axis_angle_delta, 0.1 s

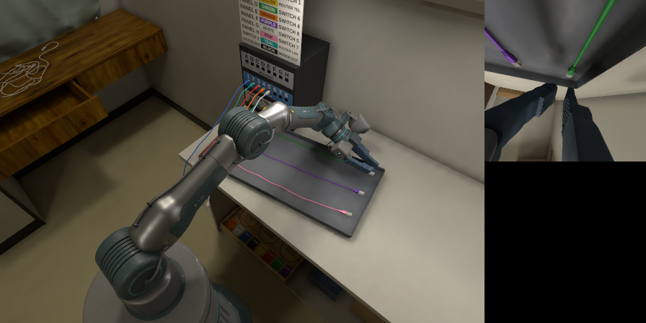R 797 -218 813, 18 -81 -55, 98 16 8, 16. Base. Camera 61 -424 1681, 40 50 -77, 70 -71 -9

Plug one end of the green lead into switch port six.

position: 0.0 -0.1 0.0; rotation: -0.57 -0.80 -0.18 1.2
base: 0.0 0.0 0.0
